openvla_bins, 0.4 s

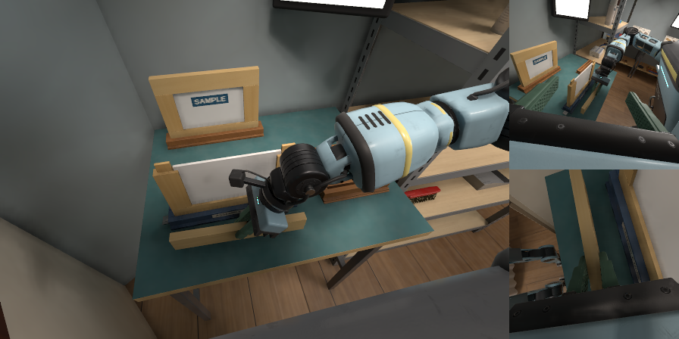R -31 131 487, -54 62 58, -17 -75 64, 18. L -345 11 153, 82 -22 52, 52 65 -55, 110. Base. Head -12 49. Camera 516, 0 -65 -76

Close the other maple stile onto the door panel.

128 119 118 128 128 128 0 128 128 128 128 128 128 255 128 128 128 128 128
